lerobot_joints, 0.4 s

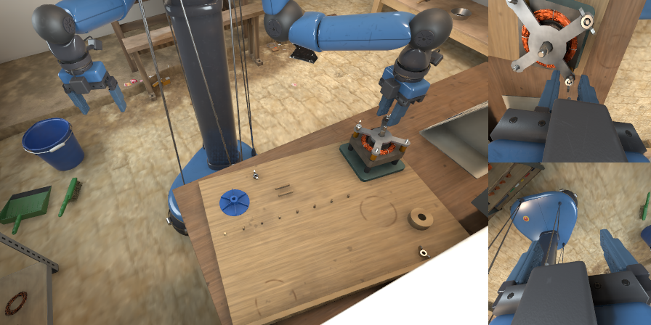R joints 12 -35 138 0 -103 -12, 215 -244 157, 0 0 -100, 0 -100 0, 94. L joints 55 1 104 0 -105 -126, 286 510 124, 0 0 -100, -95 -32 0, 31. Torso joints 799. Base. Camera 812 155 635, -62 -3 -79, 3 100 -6
{"right_j1.pos": 12.3, "right_j2.pos": -35.4, "right_j3.pos": 138.2, "right_j4.pos": 0.1, "right_j5.pos": -102.7, "right_j6.pos": -12.3, "right_grip.pos": 100, "left_j1.pos": 55.2, "left_j2.pos": 0.9, "left_j3.pos": 104.1, "left_j4.pos": 0.2, "left_j5.pos": -105.0, "left_j6.pos": -126.4, "left_grip.pos": 33, "t1.pos": 798.9, "forward.pos": 0.0, "left.pos": 0.0, "turn_left.pos": 0.0}

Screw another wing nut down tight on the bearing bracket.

{"right_j1.pos": 12.3, "right_j2.pos": -35.4, "right_j3.pos": 138.2, "right_j4.pos": 0.1, "right_j5.pos": -102.7, "right_j6.pos": -12.3, "right_grip.pos": 100, "left_j1.pos": 57.0, "left_j2.pos": 4.4, "left_j3.pos": 101.6, "left_j4.pos": 0.2, "left_j5.pos": -105.9, "left_j6.pos": -123.2, "left_grip.pos": 33, "t1.pos": 799.0, "forward.pos": 0.1, "left.pos": 0.1, "turn_left.pos": 0.0}
